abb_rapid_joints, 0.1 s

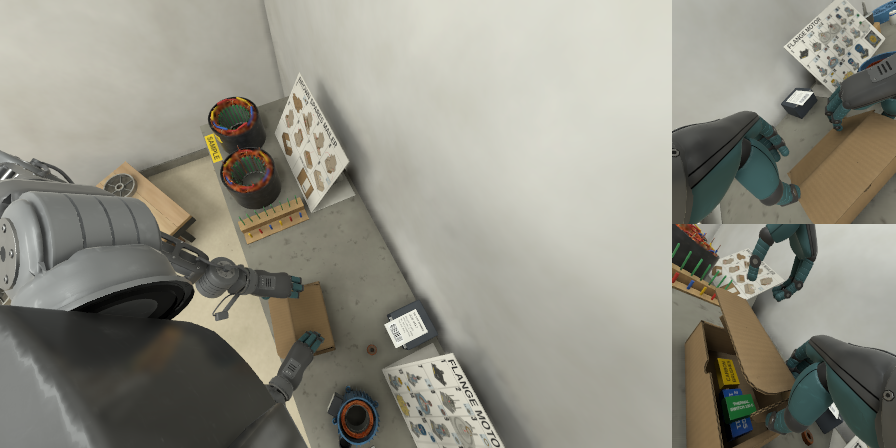R joints -3 13 -100 76 -71 -71 101, 110 68 116, 40 4 -92, 83 42 38, 50, tips 16 14 124, 21 79 126, 4 79 125, -12 80 122. L joints -55 56 -26 123 -48 -19 69, 137 218 203, 8 -5 -100, -82 56 -9, 42, tips 15 -18 125, 21 -75 125, 4 -76 125, -13 -76 122. Torso joints 710. Base. Head 55 69. Camera 192 46 1028, 21 30 -93, 82 -57 0
T_ROB_R: MoveAbsJ [-3.3,12.9,-99.5,75.7,-70.7,-71.2,101.3], vmax, fine, tool0;
T_ROB_R: g_MoveTo 50.1;
T_ROB_R: Set_thumb [15.9,13.9,124.4];
T_ROB_R: Set_index [20.9,79.0,125.5];
T_ROB_R: Set_middle [4.0,78.9,125.2];
T_ROB_R: Set_ring [-12.4,79.8,121.7];
T_ROB_L: MoveAbsJ [-54.7,56.2,-26.1,122.8,-48.0,-19.1,68.5], vmax, fine, tool0;
T_ROB_L: g_MoveTo 42.0;
T_ROB_L: Set_thumb [15.0,-18.4,124.8];
T_ROB_L: Set_index [20.9,-75.1,125.3];
T_ROB_L: Set_middle [4.0,-75.7,125.2];
T_ROB_L: Set_ring [-12.7,-75.8,121.6];
Set_torso [709.6];
Set_base [0.0,0.0,0.0];
Set_head [54.9,68.7];

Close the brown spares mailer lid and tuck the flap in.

T_ROB_R: MoveAbsJ [-3.2,13.0,-99.4,75.8,-70.3,-71.0,100.9], vmax, fine, tool0;
T_ROB_R: g_MoveTo 35.3;
T_ROB_R: Set_thumb [16.5,16.2,124.2];
T_ROB_R: Set_index [21.1,74.9,125.6];
T_ROB_R: Set_ring [-12.4,80.3,121.7];
T_ROB_L: MoveAbsJ [-60.0,42.4,-27.2,120.3,-72.1,-23.7,84.6], vmax, fine, tool0;
T_ROB_L: g_MoveTo 42.5;
T_ROB_L: Set_thumb [14.8,-18.0,124.9];
T_ROB_L: Set_index [20.9,-75.3,125.1];
T_ROB_L: Set_middle [4.0,-75.6,125.3];
T_ROB_L: Set_ring [-12.7,-75.4,121.5];
Set_base [0.1,-0.1,0.0];
